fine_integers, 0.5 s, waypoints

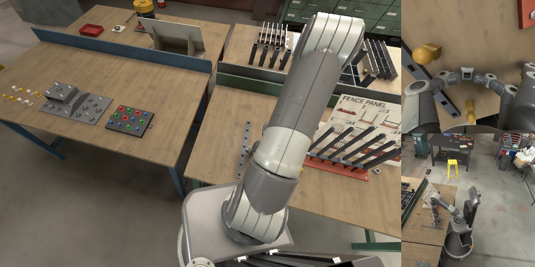R 325 -219 3, -4 -3 -100, -79 -61 5, 20, tips 0 -25 156, 30 116 164, 0 18 159, -30 118 163. Base. Head -10 58. Camera 8 145 891, 52 -9 -85, -17 -98 0
32502,-21940,328,27802,-13631,-292,2005,0,-2505,15649,3035,11571,16401,0,1830,15873,-3034,11751,16332,0,0,0,-1757,10138

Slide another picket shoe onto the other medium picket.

32366,-22053,682,27770,-13618,-327,468,0,-1030,14944,3034,10182,17301,0,-469,14575,-3034,10852,17001,-2,0,-1,-1757,10138
